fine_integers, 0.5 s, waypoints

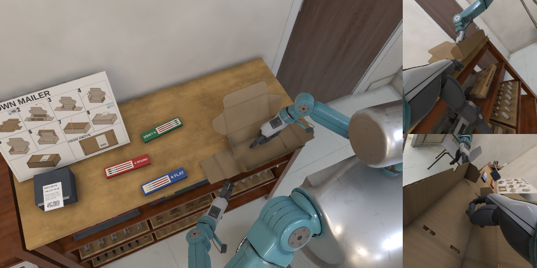R 442 -9 810, 15 5 -99, -1 100 5, 0, tips 33 78 95, 28 110 121, 5 40 64. L 281 244 739, 33 -37 -87, -57 65 -50, 96, tips 15 36 107, 21 -129 107, 4 -131 108. Base. Camera -40 516 1964, 45 -23 -87, -40 -91 3
44193,-894,80978,-105,29862,747,0,3304,7830,9454,2841,10995,12109,535,3999,6429,28148,24424,73861,-10070,26863,-7175,9600,1504,3609,10652,2083,-12950,10718,425,-13053,10808,0,0,0

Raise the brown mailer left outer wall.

44229,-1447,79927,-240,29890,24,0,3259,7815,9472,2873,9264,12625,550,4003,6509,31393,22776,72729,-10096,26908,-7111,9600,1547,3633,10633,2090,-12925,10701,431,-13071,10800,-2,34,1
